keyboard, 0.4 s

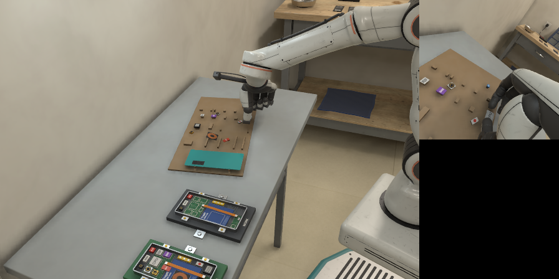R 92 692 1115, -8 100 2, 22 0 98, 11, tips 24 44 155, 25 90 156, 9 62 105, -14 57 94, -30 56 84. Base. Camera 706, -3 57 82, 100 5 0

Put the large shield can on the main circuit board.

> x7 thumb 0 5 0 index 0 -5 0
